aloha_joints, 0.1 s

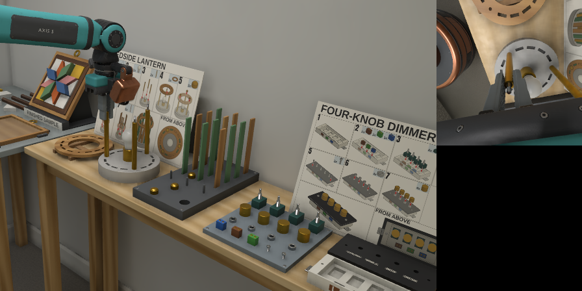R joints 14 0 99 1 81 86, 638 -146 167, 0 1 -100, 98 -18 0, 14. Camera -410 -1042 619, 83 42 -36, 47 -88 7
[0.252, -0.001, 1.730, 0.012, 1.412, 1.500, 0.12]

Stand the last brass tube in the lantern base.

[0.252, 0.000, 1.735, 0.011, 1.406, 1.500, 0.08]
